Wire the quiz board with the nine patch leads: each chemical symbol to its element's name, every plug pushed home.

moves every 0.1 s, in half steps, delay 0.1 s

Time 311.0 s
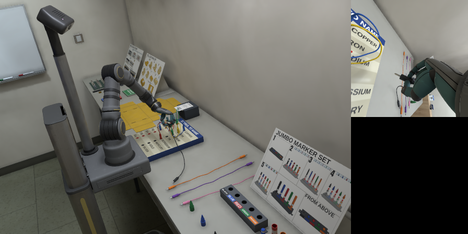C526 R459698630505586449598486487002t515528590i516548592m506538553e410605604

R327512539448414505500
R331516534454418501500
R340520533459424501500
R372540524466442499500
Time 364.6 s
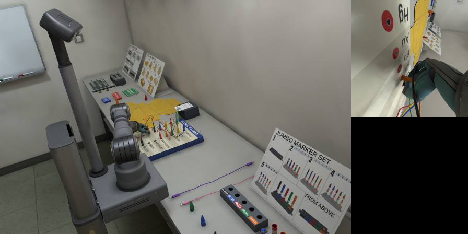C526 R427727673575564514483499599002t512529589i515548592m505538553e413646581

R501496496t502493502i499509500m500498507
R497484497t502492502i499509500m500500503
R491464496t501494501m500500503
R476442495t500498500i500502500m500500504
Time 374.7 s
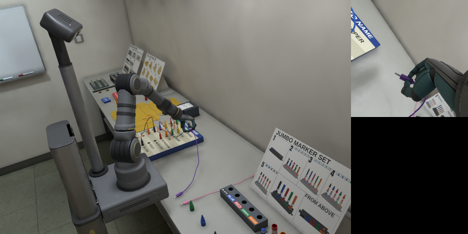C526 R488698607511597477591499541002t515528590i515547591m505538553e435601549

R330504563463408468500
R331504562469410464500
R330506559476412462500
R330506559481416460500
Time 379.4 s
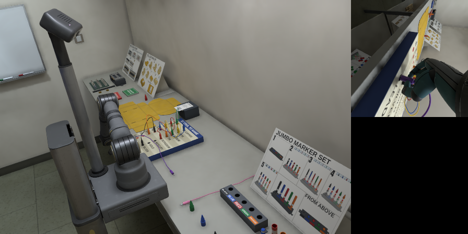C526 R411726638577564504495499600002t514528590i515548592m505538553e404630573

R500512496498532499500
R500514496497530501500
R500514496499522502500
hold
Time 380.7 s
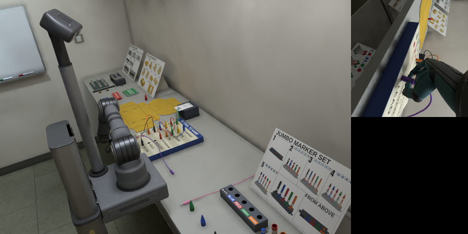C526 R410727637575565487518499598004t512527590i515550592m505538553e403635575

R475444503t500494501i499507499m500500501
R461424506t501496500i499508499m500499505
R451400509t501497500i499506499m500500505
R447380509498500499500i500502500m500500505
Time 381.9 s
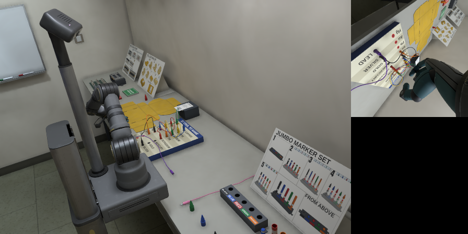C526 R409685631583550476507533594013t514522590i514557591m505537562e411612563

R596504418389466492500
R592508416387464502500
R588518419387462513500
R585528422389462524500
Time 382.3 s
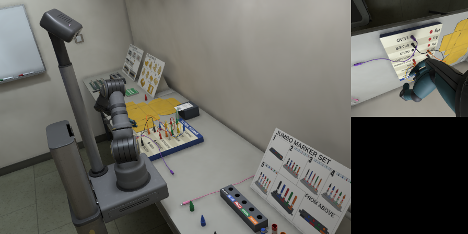C526 R423685618591528469496579561013t514522590i514557591m505537562e419609561

R580538429393464537500
R577548432397466547500
R573556437405468561500
R572562438413472573500
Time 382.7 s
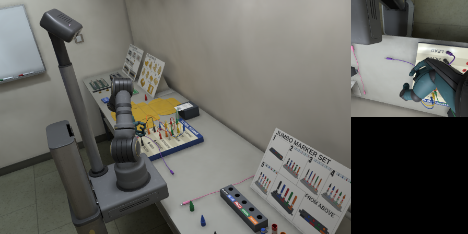C526 R436690606592526472474597504013t514522590i514557591m505537562e428609562

R571566442425478586500
R571572447435486597500
R567578451450494603500
R562586458462502605500e625582505
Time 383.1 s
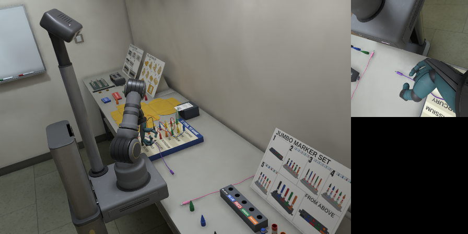C526 R446701597580550467440569460013t514522590i514557591m505537562e442614564

R553588465476510598500
R543586472485516587500
R532580478493520566500
R521574485496520548500
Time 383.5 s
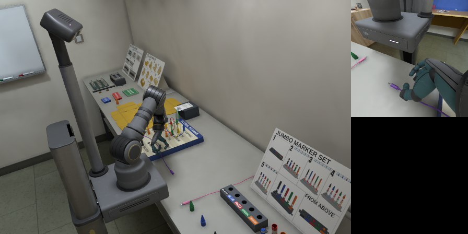C526 R454715590543578454414520454013t514522590i514557591m505537562e460627565

R513564490499514530500
R507554494
R504536495
hold
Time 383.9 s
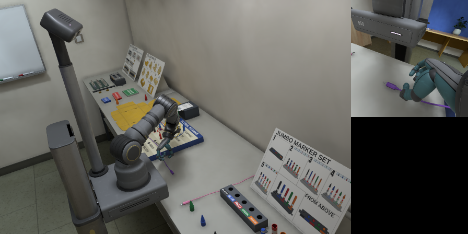C526 R456726589521584449408500462013t514522590i514557591m505537562e468639565

hold
hold
hold
R507508488
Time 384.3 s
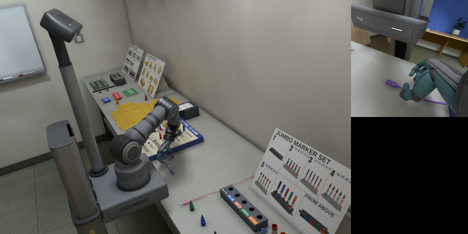C526 R456729588520584450408500462013t514522590i514557591m505537562e468640565

R512516475500498500500
R519530463500496500500
R522538457500494500500
R520544461
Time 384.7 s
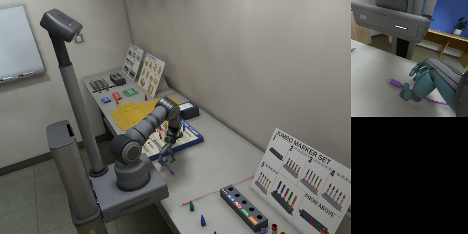C526 R458732585521584450408500461013t514522590i514557591m505537562e469641564

R515542467
R511538478
R505530487
hold
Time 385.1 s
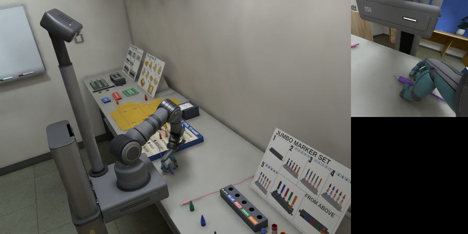C526 R460739580522584450409500459013t514522590i514557591m505537562e471643563

R501510496
hold
hold
hold
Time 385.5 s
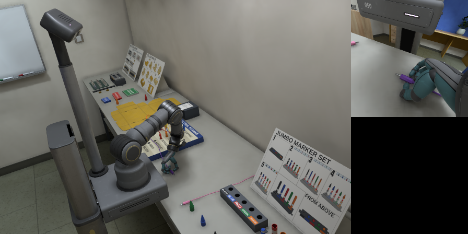C526 R460740580522584450409500459013t514522590i514557591m505537562e471645564

hold
Rt500502500i500498500
Rt500505500i500495500
hold
Ri501495500
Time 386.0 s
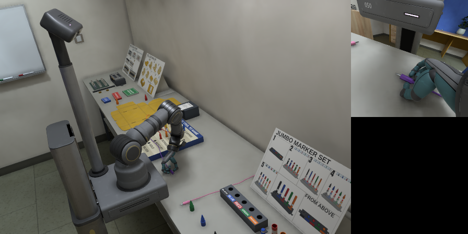C526 R460740580522584450409500459009t514524590i515555591m505537562e471645564

Rt501502500i501495500
Ri501495500
Rt500501500i500495500
Rt500499499i500499499
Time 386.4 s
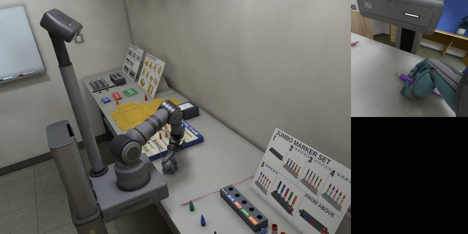C526 R460740580522584450409500459004t515527591i515550592m505537562e471645564

Rt500503497i500496497m500500498
Rt501507496i502494496m500500497
Rt501508496
Rt501509497i501493497m500500497
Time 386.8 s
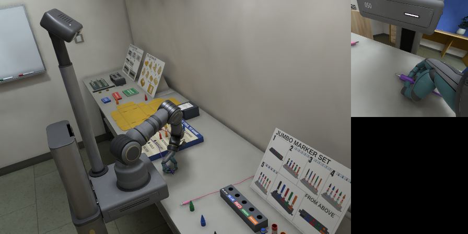C526 R460741580522584450409500459003t515527589i516548591m506537560e471645564

Ri501492497m500500497
hold
Rm500500497
hold
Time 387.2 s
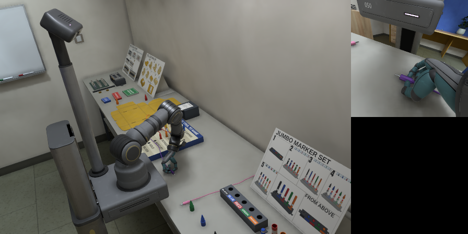C526 R460741580522584450409500459002t515528590i517548591m506537557e471645564

hold
R500484500t502513494i501488493m500500498
R497468503501498498500t502514493i501487491m500500498
R489448506501494496500t502515492i502485491
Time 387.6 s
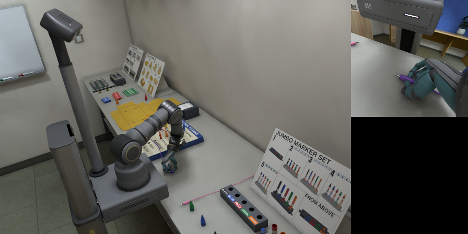C526 R460739580522584450409500459002t514528590i516548591m506537555e471645564

R479434509503488493500m500501499
R466422514505478483500m500501499
R454412518508468469500
R436404524515456452500
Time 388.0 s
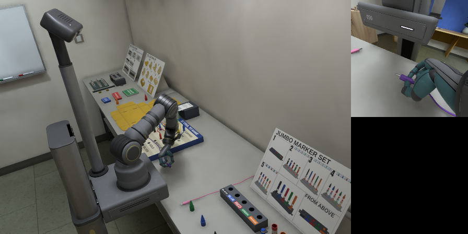C526 R457729582531583454412506452002t514528590i515547592m506538553e468636563

R421400531524448441500
R403402539536442432500
R386408547550442429500
R373418553565446434500
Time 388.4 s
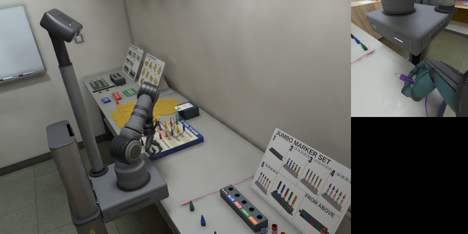C526 R445714588566572478436539434002t514528590i515547592m506538553e453620564

R365428558579452443500
R361438561591460457500
R359446566599468473500
R360452571604478492500
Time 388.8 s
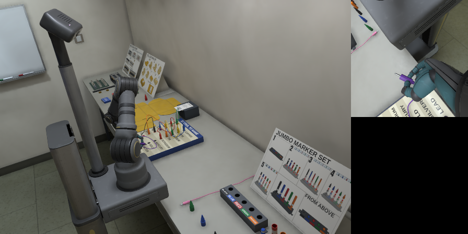C526 R425702599586546524471580448002t514528590i515547592m506538553e432609561

R360456575603486511500
R362456580602494530500
R365458588597502543500
R376460601591510558500
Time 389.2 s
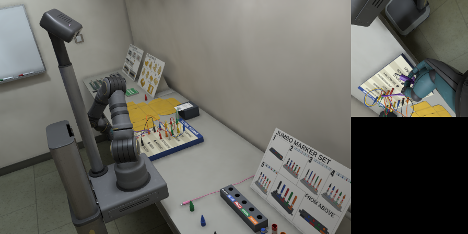C526 R403694613582528551470595497002t514528590i515547592m506538553e420605556

R391464616585518568500
R420470634577526576500
R455478650570534578500
R505486655562540577500
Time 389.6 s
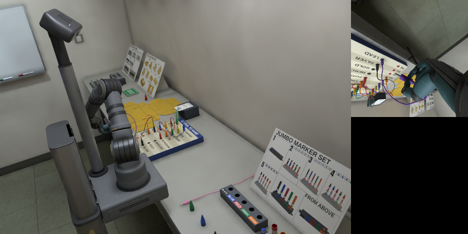C526 R386689631577531555442570541002t514528590i515547592m506538553e414607557

R551492652556542570500
R596496636548542562500e536530540
R627500618543538554500e546526536
R645508601537536547500
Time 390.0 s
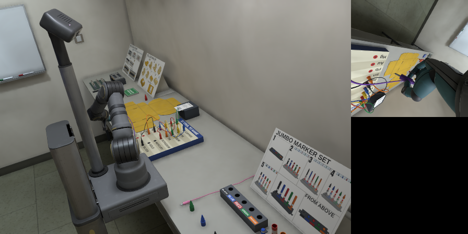C526 R392688654575544549436530571002t514528590i515547592m506538553e415612564

R650524588530536542500
R628556567519530538500
R599586548511524532500
R562606527504514523500
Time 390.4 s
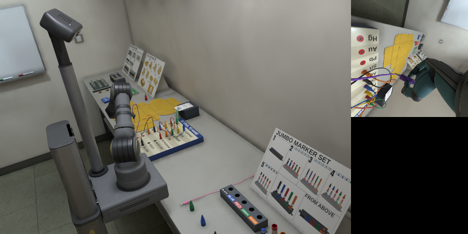C526 R412693667573553543447505584002t514528590i515547592m506538553e423616569

R534612512
R516602502
R507588499
R504572500
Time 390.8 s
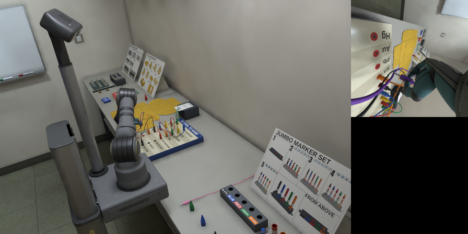C526 R418710669571558540450500587002t514528590i515547592m506538553e426626576

R503556499
R503534499
R503516499
hold
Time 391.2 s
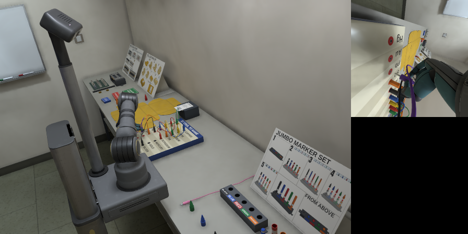C526 R418719669570559540450500587002t514528590i515547592m506538553e425633579

hold
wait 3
R502506501
R505512504
R506514507
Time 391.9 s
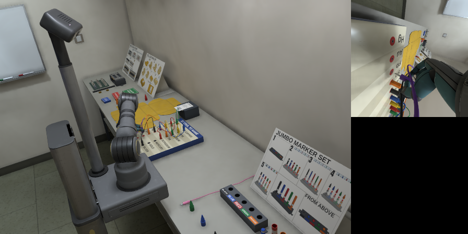C526 R418719669570559540450500587002t514528590i515547592m506538553e425634579

R505514509
R505510509
R504510506
R503508503
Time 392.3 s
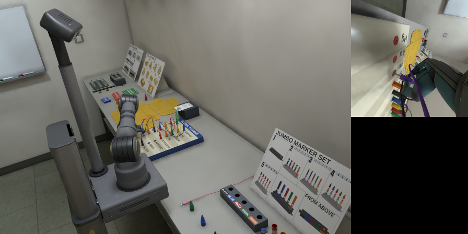C526 R419722671570558540450500587002t514528590i515547592m506538553e425636580

R503508499
hold
hold
hold
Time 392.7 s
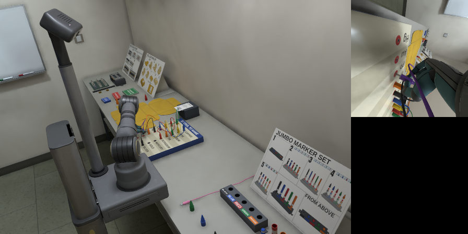C526 R419723671570558540450500587002t514528590i515547592m506538553e425638580

hold
R501506498
R501508498
hold
hold
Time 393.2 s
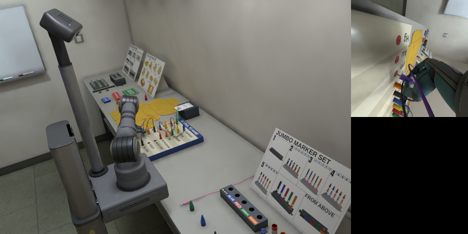C526 R419723671570558540450500587002t514528590i515547592m506538553e425638580

hold
R495502491499500504500t504517491i504484489
R491500486495500507500t504518491i504483489
R491506486494500510500t504518490
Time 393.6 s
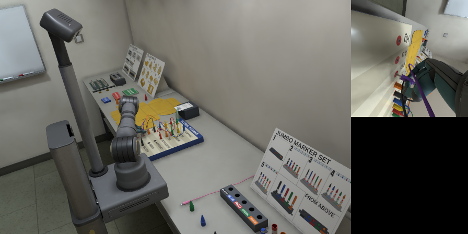C526 R419723671570559540450500587002t513528590i515547592m506538553e425638581

R496514488494500510500i504483488
R499518491494500509500
R502520494496502505500
R501516496499510504500
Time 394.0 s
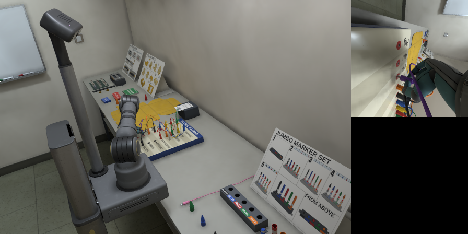C526 R417725670567563539450500587002t514528590i515548592m506538553e426637580

R501516496499520502500
R501516496497526501500
R501518496498530499500
R502518494498532499500
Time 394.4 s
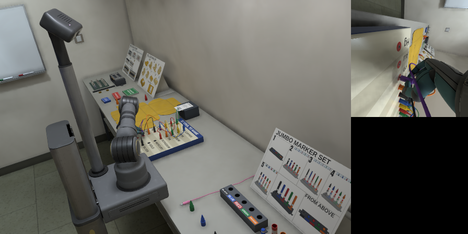C526 R417725670569564533458499591002t513529590i515548592m506538553e424639581

R500518494498532499500
R501516496498532499500
R500514496497530501500
R502514494497522501500
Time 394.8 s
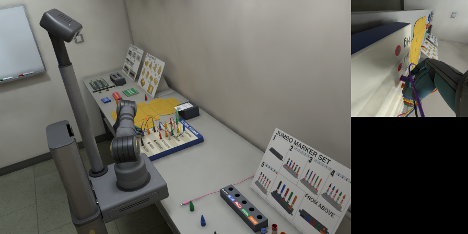C526 R417727669574564521474499596002t513529590i515548592m506538553e421644582

hold
hold
hold
hold
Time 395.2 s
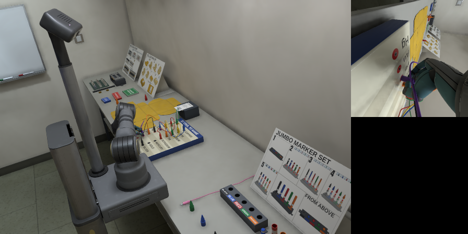C526 R418727669575564514483499599002t512529590i515548592m506538553e419647582

R500506494i504482488
R500500494t504512494i503488492m500499502
Rt503502499i501499497m500498506
R500496494t502494500i499508499m500500507
R496484494t502492501i499509500m500501506
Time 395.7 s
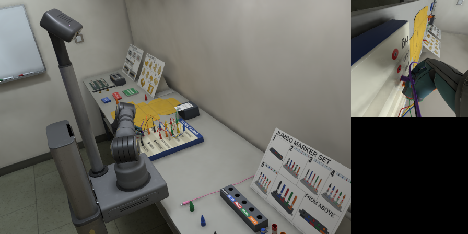C526 R418727669575564513483500599002t513529590i515549592m506537555e419647582

R489466496t501491501i499509500m500500505
R476444495t500496500i499504500
R464430492i500501500
R461422491499500508500t500501500i500499500
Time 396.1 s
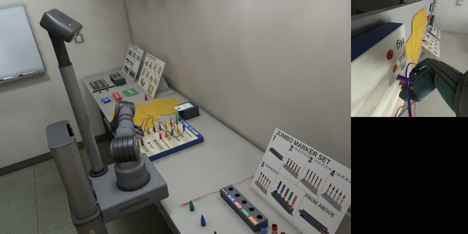C526 R416723668575564513483500599015t514520591i514558591m506537562e419644582

R462422491496500520500
R473420493493502538500
R484420496488502556500
R493416497487502570500
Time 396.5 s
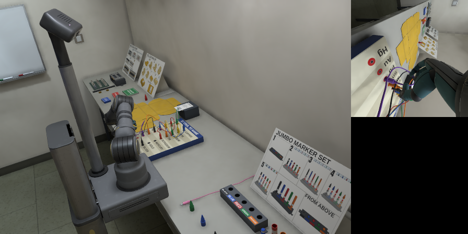C526 R410713667572569512483500599013t514521590i514558591m506536562e420635579

R499412497486500578500e596446470
R503412499488500577500e598462470
R504414501490500569500
R504414501492500553500
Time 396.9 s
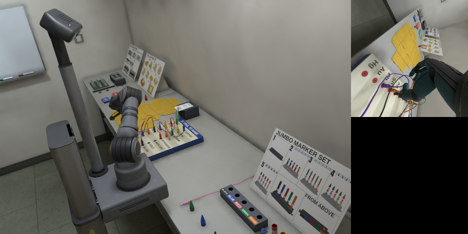C526 R407699667538592506484501599013t514521591i514557591m506536562e433626575

R502414501495500535500
R503418499
R503428499
R501450498500498504500
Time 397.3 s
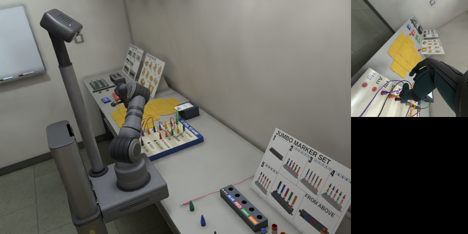C526 R407686667516599502484500599013t514521591i514557591m506536562e441623571

hold
hold
hold
hold
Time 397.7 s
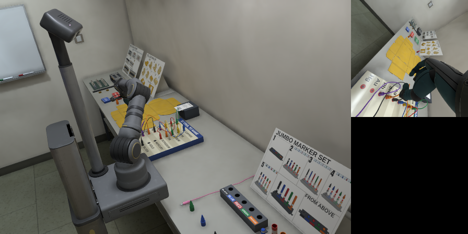C526 R407680667514599503483500599013t514521591i514557591m506536562e441621570

B500499500
B500490500
B501475500
B502461500
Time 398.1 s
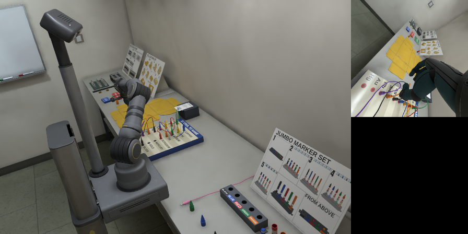C526 R407681665514599502483500599013t514521591i514557591m506536562e442621569

B502455499
B502458499
B501469500
B501486500
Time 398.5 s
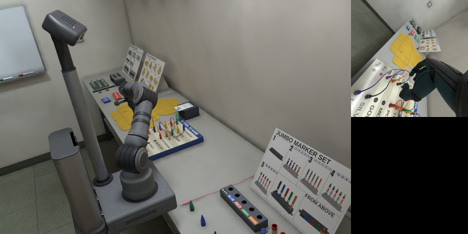C526 R416680648514599503483499599013t514521591i514557591m506536562e450621553

hold
hold
hold
hold
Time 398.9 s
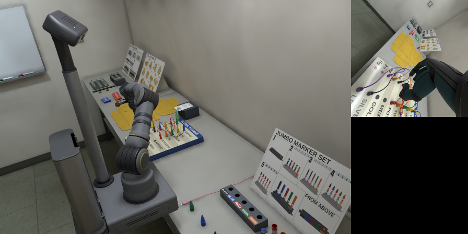C526 R417680647514599502483500599013t514521591i514557591m506536562e452621550

hold
hold
R517502490
R535504477497502501500
R557506465496504505500
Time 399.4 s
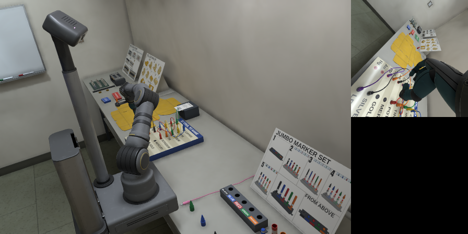C526 R417680647514599503483500599013t514521591i514557591m506536562e452621550

R576510455495506507500
R596514444495512513500
R613516433494518519500
R630520423496526526500
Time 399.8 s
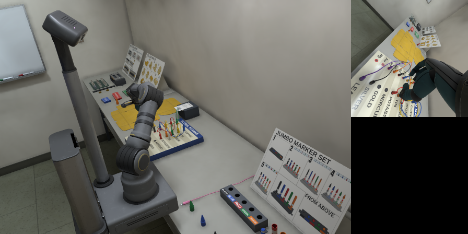C526 R428682640511599500486501599013t514521591i514557591m506536562e459617544

R639522416500534532500e576474408
R645526412506544539500
R646526410511552543500
R647528408516562545500
